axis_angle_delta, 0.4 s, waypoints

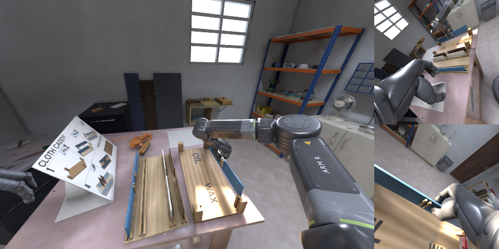R 489 -394 101, -3 -5 -100, -21 -97 6, 0, tips 15 39 124, 21 54 125, 9 54 125, -10 43 56, -22 42 51. L 369 242 274, 10 -19 -98, -46 86 -21, 54, tips 15 -12 124, 24 -81 125, 6 -81 125, -10 -40 66, -21 -39 60. Base. Head -23 24. Camera 96 -35 541, 82 -35 -44, -39 -92 1

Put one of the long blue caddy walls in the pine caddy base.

right position: 0.0 0.1 -3.9; rotation: -0.95 -0.32 -0.03 1.0; thumb: 0.3 2.9 -1.4; index: -0.2 -1.6 -0.7; middle: -0.4 -1.4 -0.8; ring: 0.0 0.0 0.0; little: 0.0 0.0 0.0
left position: 0.0 0.0 0.0; gripper: 5.4; thumb: 0.0 0.0 0.0; index: 0.0 0.0 0.0; middle: 0.0 0.0 0.0; ring: 0.0 0.0 0.0; little: 0.0 0.0 0.0
